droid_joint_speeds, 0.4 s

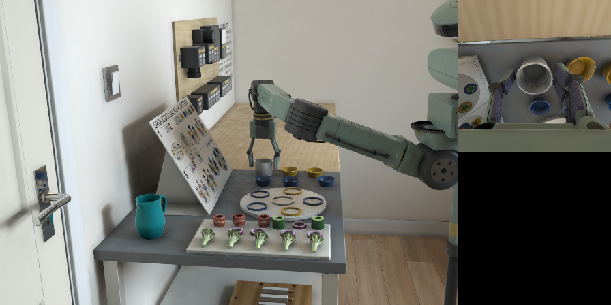R joints -7 111 90 83 69 92 22, 683 -331 42, 0 0 -100, -99 14 0, 72. Torso joints 533. Base. Camera 647 1368 545, 9 -96 -26, -100 -8 -3

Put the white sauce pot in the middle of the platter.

[-0.01, -0.01, -0.01, 0.01, 0.00, -0.02, 0.00, 0.56, 0.000, 0.000, 0.000, 0.000]
